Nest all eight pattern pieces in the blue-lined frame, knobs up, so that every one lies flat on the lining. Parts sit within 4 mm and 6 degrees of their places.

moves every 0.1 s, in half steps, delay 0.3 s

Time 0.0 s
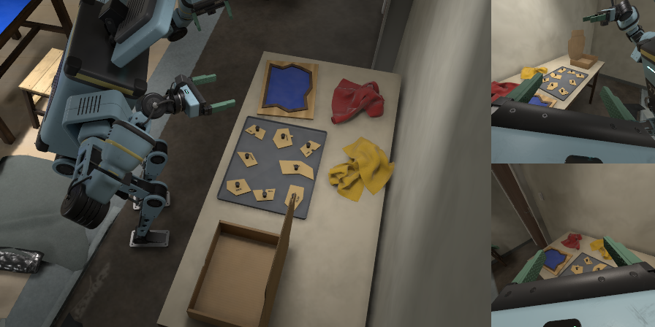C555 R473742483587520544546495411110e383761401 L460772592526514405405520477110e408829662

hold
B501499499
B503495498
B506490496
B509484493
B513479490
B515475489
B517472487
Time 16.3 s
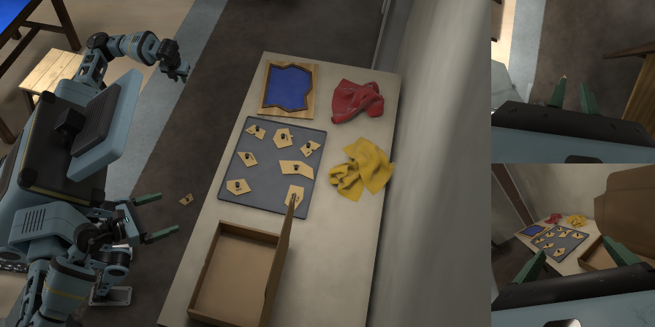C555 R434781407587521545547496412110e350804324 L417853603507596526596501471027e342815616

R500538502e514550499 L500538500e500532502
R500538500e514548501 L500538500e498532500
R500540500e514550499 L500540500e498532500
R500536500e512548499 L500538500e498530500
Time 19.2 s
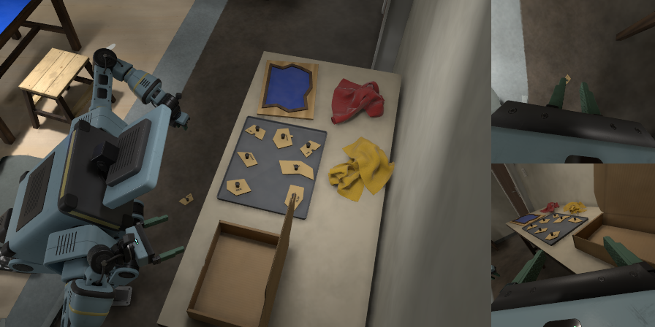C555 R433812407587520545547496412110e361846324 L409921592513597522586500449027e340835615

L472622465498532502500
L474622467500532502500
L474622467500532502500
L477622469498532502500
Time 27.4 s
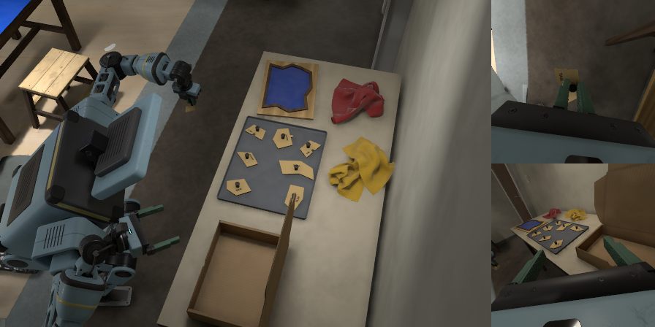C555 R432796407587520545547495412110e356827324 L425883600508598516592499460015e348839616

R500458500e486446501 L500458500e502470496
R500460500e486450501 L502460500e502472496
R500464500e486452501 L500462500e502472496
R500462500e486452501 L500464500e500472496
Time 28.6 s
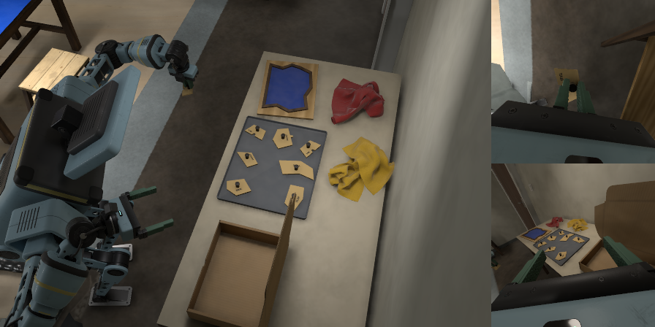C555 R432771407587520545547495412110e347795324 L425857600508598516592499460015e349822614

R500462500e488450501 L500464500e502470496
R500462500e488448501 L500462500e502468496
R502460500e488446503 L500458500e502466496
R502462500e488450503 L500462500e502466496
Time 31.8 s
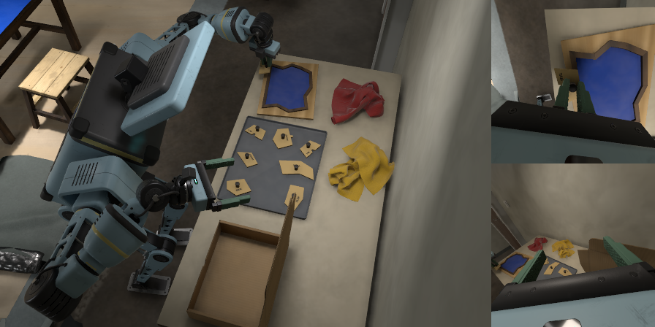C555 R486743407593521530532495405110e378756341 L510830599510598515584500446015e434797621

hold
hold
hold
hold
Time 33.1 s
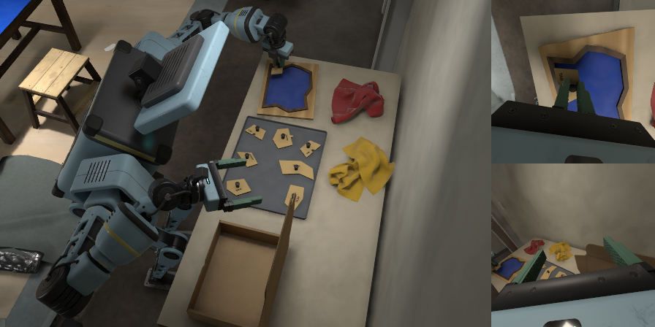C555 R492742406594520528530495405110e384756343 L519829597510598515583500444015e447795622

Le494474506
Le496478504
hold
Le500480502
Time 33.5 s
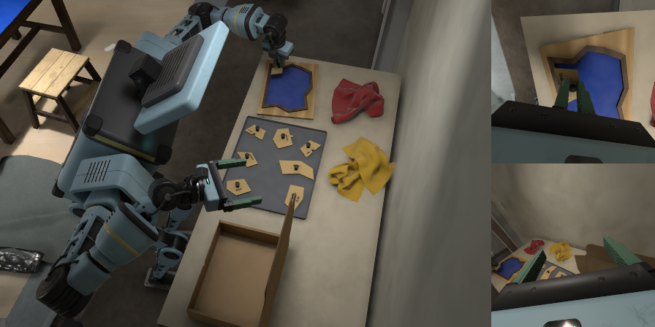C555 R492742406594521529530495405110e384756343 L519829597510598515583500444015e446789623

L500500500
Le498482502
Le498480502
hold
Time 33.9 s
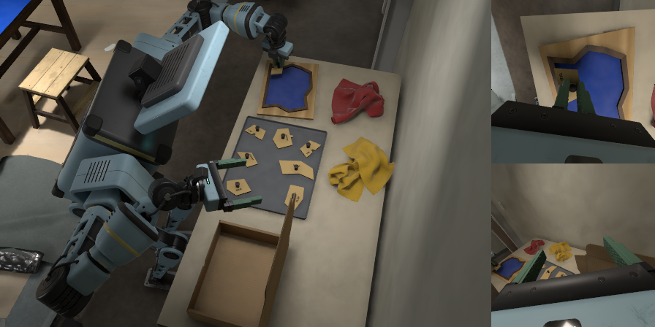C555 R492742406594521528530495405110e384756343 L519829597510598515583500444015e445784624

L500500502e498486502
Le498482502
hold
hold
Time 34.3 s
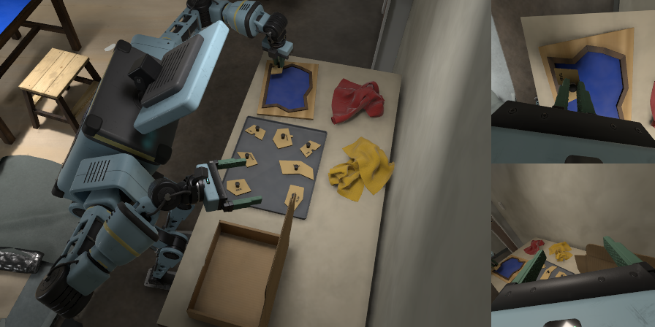C555 R492742406594520528530495405110e384756343 L519829597510598515583500444015e445781624

hold
L498514502
L498528506
L498530506
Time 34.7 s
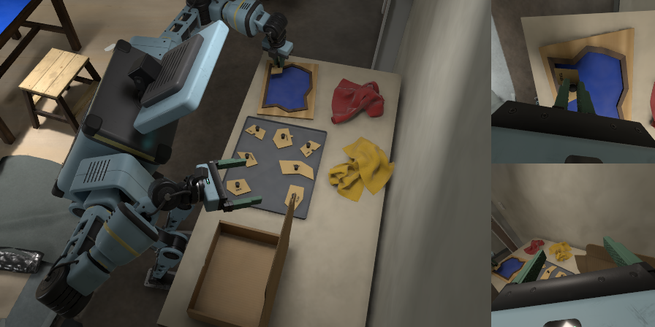C555 R492742406594520528530495405110e384756343 L519829597510598515583500444015e445779624

L500526502
L500526500
L500524500
L498520502
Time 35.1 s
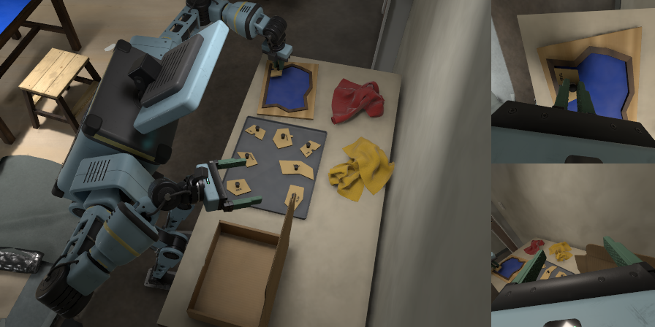C555 R492742406594520529530495405110e384756343 L519834598510598515583500444015e444780625

L496512504
hold
L498502502
hold
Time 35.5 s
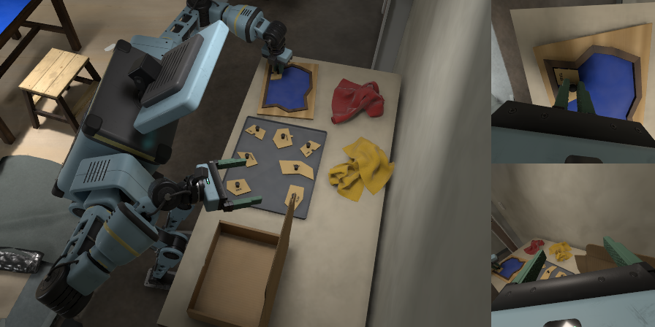C555 R492742406594520528530495405110e384756343 L518839599510598515583500444015e444781625

hold
L500502500500500500512
hold
hold
hold
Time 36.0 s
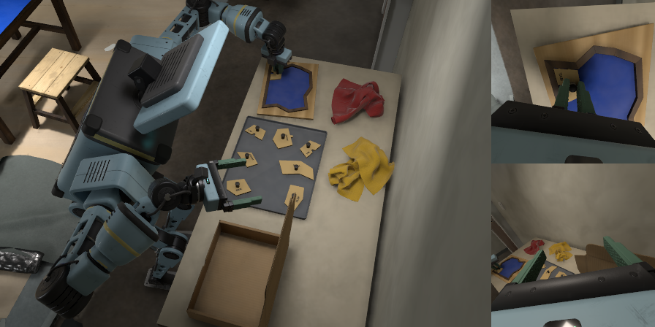C555 R492742406594520528530495405110e384755343 L518839599510598515583500444015e443781625

L500484500
L500458500
L495444478500508498500
L485444443500524498500
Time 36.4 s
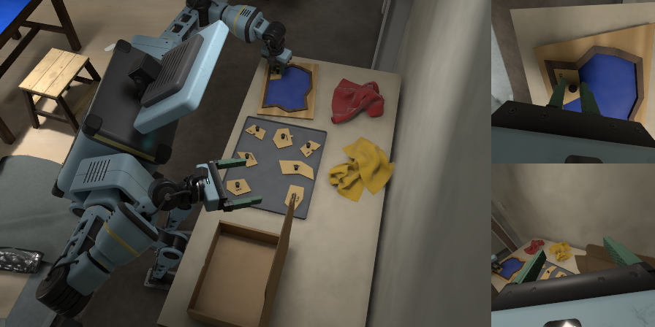C555 R492742406594520528530495405110e384756343 L518839599510598515583500444027e443781625

L478460417502542500500
L478480409502556500500e516490495
L478498411502564498500
L480500415502568498500
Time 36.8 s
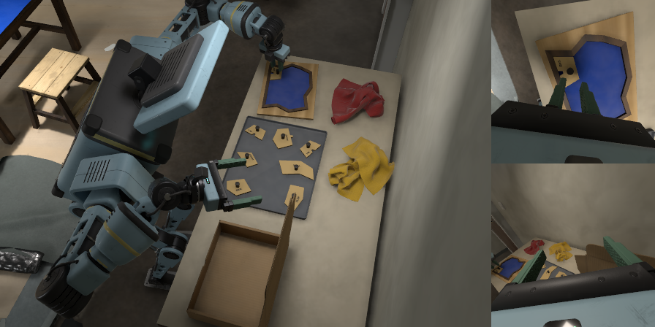C555 R492742406594520528530495405110e384755343 L516828591513598514575499434027e443779625

L480500417500570498500
L480500417500568498500
L478502417500568498500
L480500417500568498500
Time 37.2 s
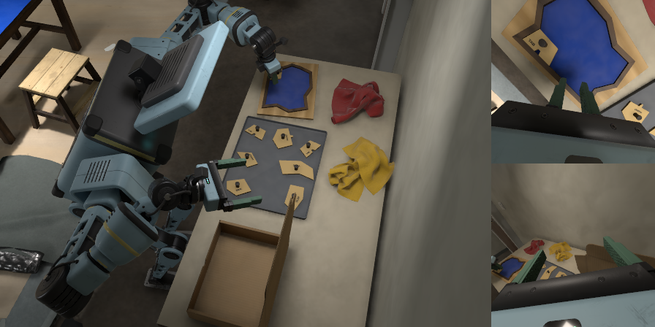C555 R492742406594520528530495405110e384756343 L511827572519598508535500406027e447778623

L478500417498568498500
L478500415498568498500e535496478
L478500415498568498500e539494474
L478500417498568496500e537498476
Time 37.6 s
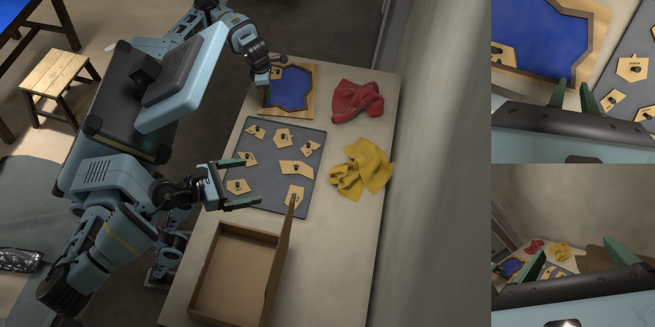C555 R492742406594520528530495405110e384756343 L506827553522597497483500401027e452779621

L476500417498568498500e541500472
L474500417498568498500
L476498417498568498500
L474502417498568500500
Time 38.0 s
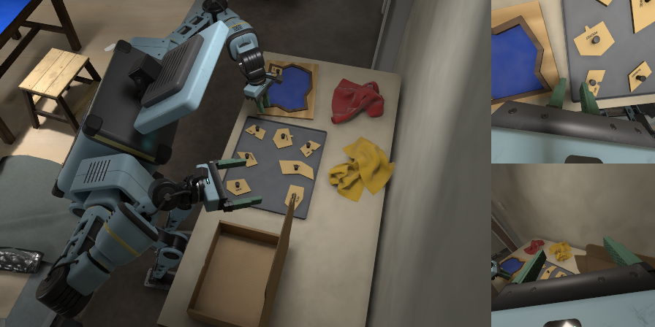C555 R492743406594521528530495405110e384756343 L501827535519597485437500423027e460778616

L474500417496568500500
L472500419496568500500e548498446
L472500419496568500500
L472498419496568500500
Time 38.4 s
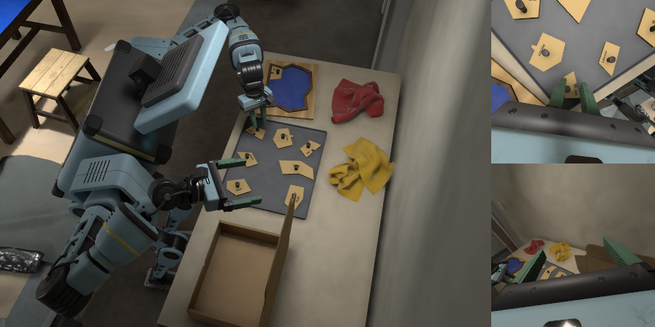C555 R492742406594520528530495405110e384755343 L495827517509597476406500465027e471779606

L472500421498568500500
L474500421498568500500
L472500421496568500500
L472502419496568502500e536504410
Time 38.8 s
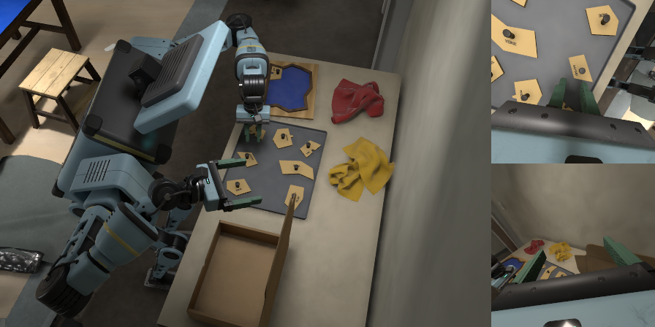C555 R492742406594520528530495405110e384755343 L489827499495596472401499516027e482780593

L470508417498564502500
L466516411498556500500
L468524421498540500500
L478532447500520500500
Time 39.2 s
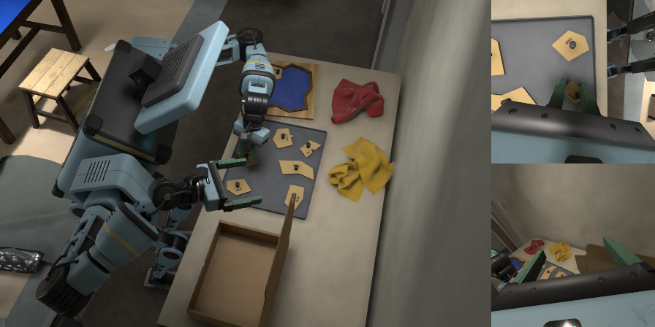C555 R492742406594521528530495405110e384755343 L483827482481595477422499562027e491781574

L487528473500506500500
hold
L500502498
hold
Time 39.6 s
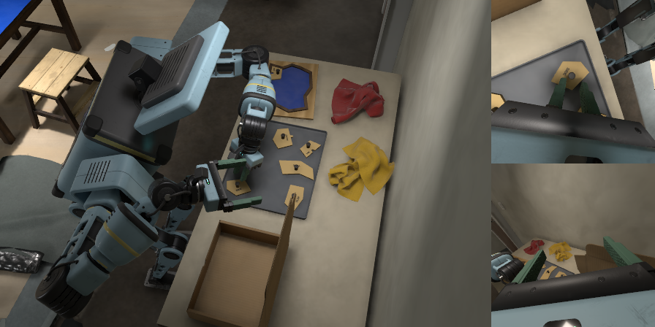C555 R492742406594520528530495405110e384755343 L477833467475595482440499580027e495785555

hold
hold
hold
L498498500
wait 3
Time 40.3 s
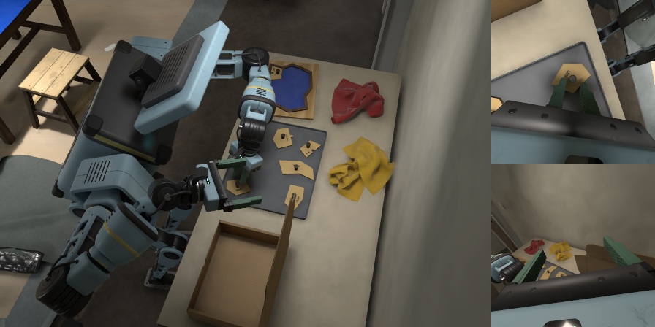C555 R492742406594520528530495405110e384756343 L477834466475595482440499580027e495786553

L496520496500500500497
L492538492
L492540490500500500497
L494532492
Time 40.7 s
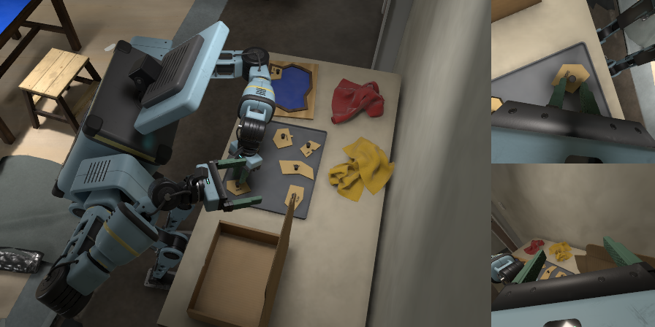C555 R492742406594520528530495405110e384756343 L477834466475595482440500580027e495786553

L496518496500500500497
L498506500
L500502500500500500497
L500500500
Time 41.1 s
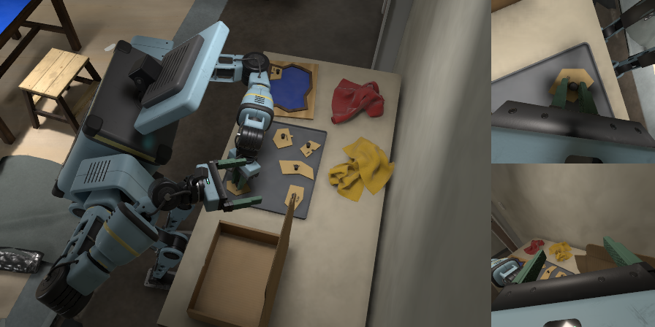C555 R492742406594520528530495405110e384756343 L475841464475595482440499580018e494790552

L500500500500500500497
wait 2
L500496500
L500472500
L502446504500498500500e504462506
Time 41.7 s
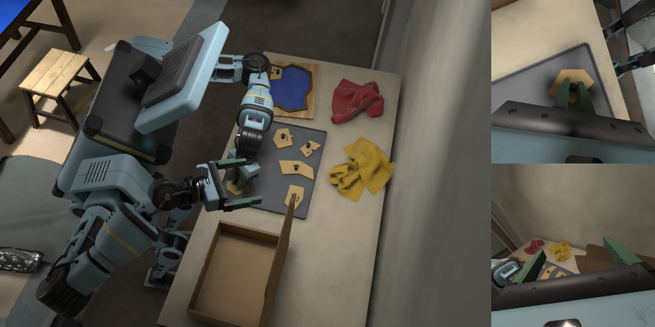C555 R492742406594520528530495405110e384756343 L475842464475595482440499580015e494790552

L511426526500484500500e501454532
L520424549500468500500e497458560
L529450565498450500500e488472589
L535480572500438500500
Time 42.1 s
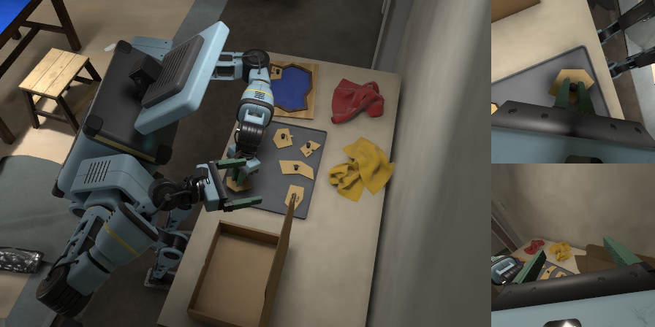C555 R492742406594520529530495405110e384756343 L475834465475595481438499579015e495787552

L535496570500432500500
L533502567500432500500
L533500565500432500500
L533500565500432500500
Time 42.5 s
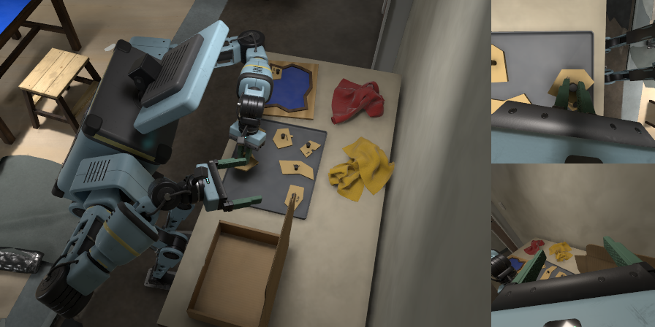C555 R492742406594520529530495405110e384756343 L482825480485595473412500548015e492780569

L531500567502432500500
L531500569502432500500
L533500569500432500500e463490558
L533500567500432500500
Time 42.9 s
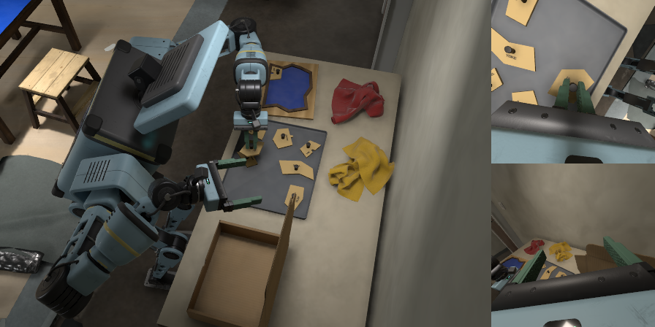C555 R492742406594520529530495405110e384756343 L489825494500595469400500498015e486780586

L531500569500432500500
L531500569500432500500
L531500571500432500500
L529500571502432500500
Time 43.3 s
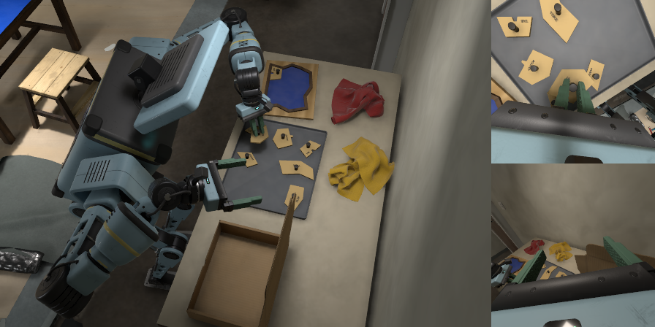C555 R492742406594520529530495405110e384756343 L496825509516595473414500449015e478778599

L529500571502432500500e473496529
L529500571500434500500e473492525
L527500571500432500500
L527500571500432500500
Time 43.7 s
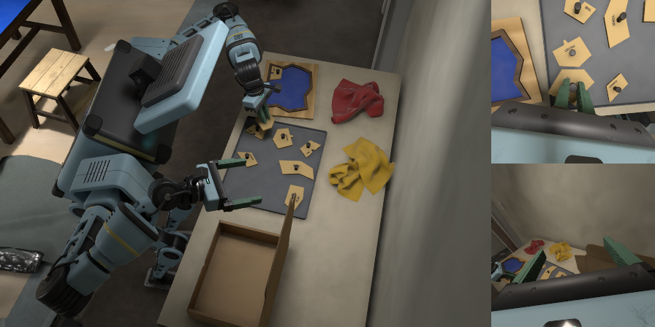C555 R492742406594520529530495405110e384756343 L503825524527595484450500413015e470778607

L527500571500432500500
L525500571502432500500
L525500571502432500500
L523500571500432500500e490494506
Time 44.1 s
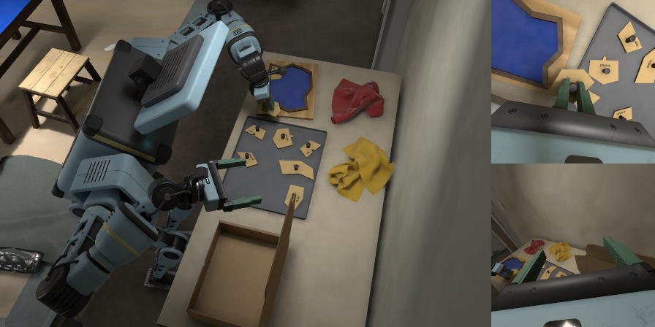C555 R492742406594520529530495405110e384756343 L509825540531595499500499400015e465778612

L523500571500432500500
L523498569500434500500
L523500569500434500500
L521500569500432500500
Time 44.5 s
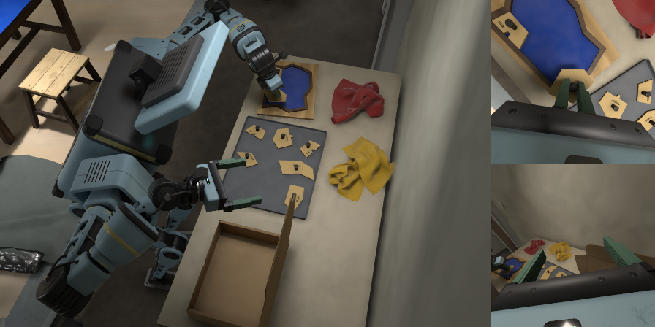C555 R492742406594520529530495405110e384756343 L515825555527595515549500413015e462778614

L521500569500432500500
L521500567500432500500
L523504569502432500500e506498496
L523508571502434500500e506496496
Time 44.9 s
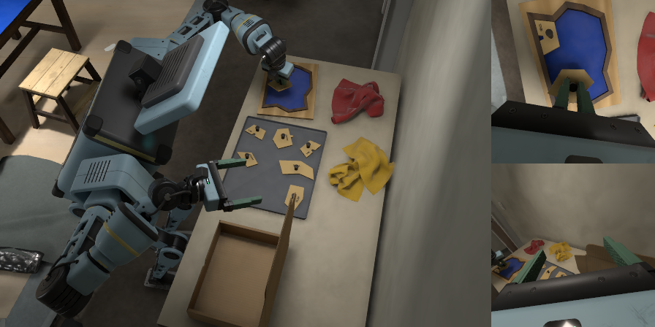C555 R492742406594520528530495405110e384756343 L520825571516595526586499449015e461778615

L528516579500442500500
L528526583500452500500
L525528569500470500500
L518526547500488500500
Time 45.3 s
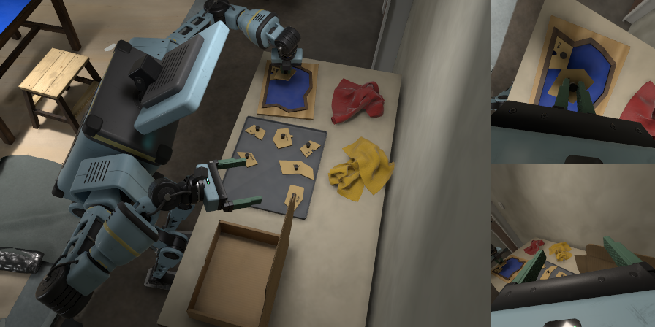C555 R492742406594520529530495405110e384756343 L525827586501595531600500497015e462778615

L509516522
L502506506502500498500
hold
hold
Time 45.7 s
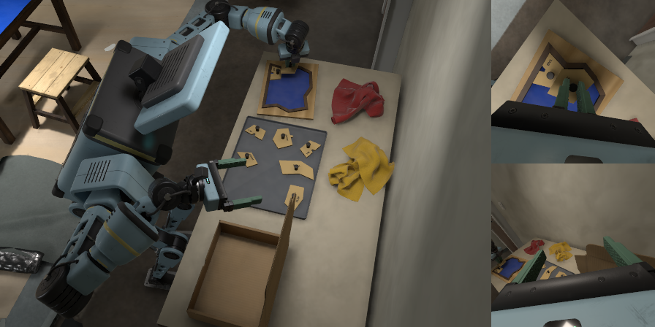C555 R492742406594520528530495405110e384756343 L530832600494595530599500517015e462780614

L504514498
L506528496
L504530496
L500526498
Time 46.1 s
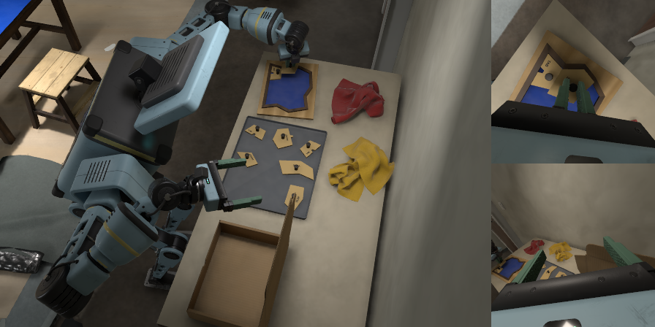C555 R492742406594520528530495405110e384756343 L530833600496595531599499516015e462780614

L498520502
L498512504
L498506504
hold
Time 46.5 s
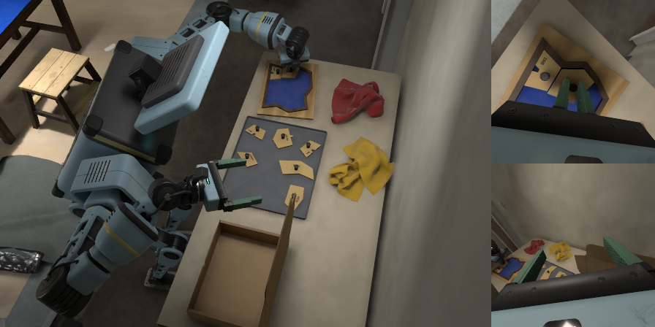C555 R492742406594520528530495405110e384756343 L531839599496595531599499516015e463782614

L500500500
hold
L500500500500500500512
hold
hold
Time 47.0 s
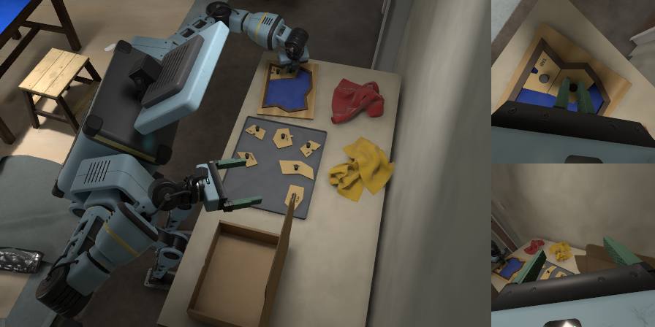C555 R492742406594520528530495405110e384756343 L530840600496595531599499516015e462783614

hold
L500496500
L500476500
L498456496
